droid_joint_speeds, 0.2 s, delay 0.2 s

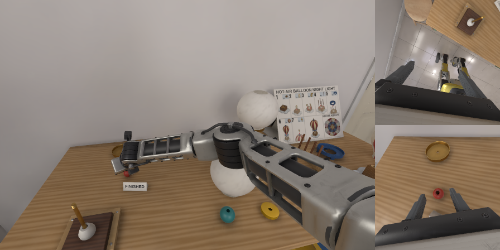R joints 79 12 -102 60 -131 45 62, 667 -44 64, 66 10 -75, 16 -99 0, 59. L joints 128 68 -88 125 -55 111 -116, 284 259 358, 0 0 -100, 0 -100 0, 110. Torso joints 417. Base. Camera 122 -40 517, 79 -39 -48, -44 -90 0

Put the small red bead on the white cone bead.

[-0.20, -0.26, 0.01, -0.58, 0.08, -0.27, -0.23, 0.46, 0.01, 0.00, 0.00, 0.01, 0.01, 0.00, 0.01, 0.00, 0.000, 0.000, 0.000, 0.00]
